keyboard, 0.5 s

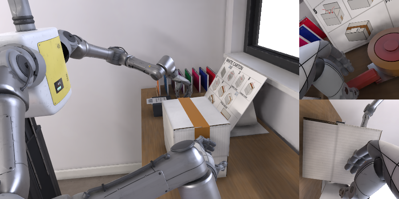R 159 427 538, 74 42 53, -49 -21 85, 40, tips 14 23 134, 25 79 135, 6 79 136, -11 80 131. L 153 500 1188, -8 100 -3, -94 -8 -32, 36, tips 14 -22 134, 24 -75 135, 7 -75 135, -11 -75 132. Base. Camera 1365, -3 38 92, 100 9 0

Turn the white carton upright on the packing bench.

L> a5 r54 s32 i7 e17 l10 z4 thumb 0 -1 0 ring 0 -1 0
